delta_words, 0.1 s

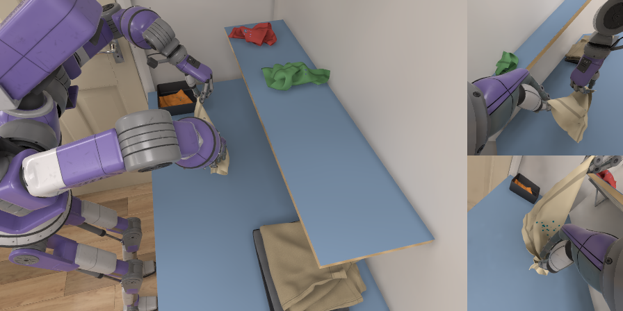R -85 782 636, 5 100 -1, 9 0 100, 5, tips 16 38 124, 22 57 124, 4 60 125, -13 67 122. L -122 618 770, 0 100 0, -98 0 20, 0, tips 14 -41 126, 23 -51 126, 4 -50 126, -13 -47 122. Base. Camera 1700, -2 76 65, 100 3 0

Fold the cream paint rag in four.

R open 26t499484500i498514503m500506500r500499500 L right 0t502480493i497511495m500507497r500500500 B500500500
